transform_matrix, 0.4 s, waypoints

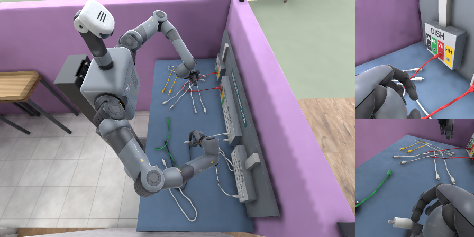R 416 -168 78, -42 -4 -91, 8 99 -8, 0, tips 16 39 106, 25 54 107, 6 45 64, -13 42 57. L 481 262 137, 39 -13 -91, -12 -99 9, 6, tips 18 -31 107, 25 -62 109, 6 -44 75, -13 -40 67. Base. Camera 372 -569 984, -3 53 -85, 100 -1 -4
right matrix: -0.903 0.080 -0.423 0.416 0.108 0.993 -0.042 -0.168 0.416 -0.083 -0.905 0.078; gripper: 0.000; thumb: 0.016 0.039 0.106; index: 0.025 0.054 0.107; middle: 0.006 0.045 0.064; ring: -0.013 0.042 0.057
left matrix: 0.912 -0.123 0.391 0.481 -0.078 -0.988 -0.130 0.262 0.403 0.088 -0.911 0.137; gripper: 0.006; thumb: 0.018 -0.031 0.107; index: 0.025 -0.062 0.109; middle: 0.006 -0.044 0.075; ring: -0.013 -0.040 0.067
base: 0.000 0.000 0.000

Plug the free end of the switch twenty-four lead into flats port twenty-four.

right matrix: -0.808 -0.472 -0.354 0.413 -0.390 0.877 -0.280 -0.220 0.443 -0.088 -0.892 0.092; thumb: 0.019 0.052 0.100; index: 0.024 0.042 0.100
left matrix: 0.912 -0.123 0.391 0.480 -0.078 -0.988 -0.131 0.263 0.403 0.089 -0.911 0.137
base: 0.000 0.000 0.001
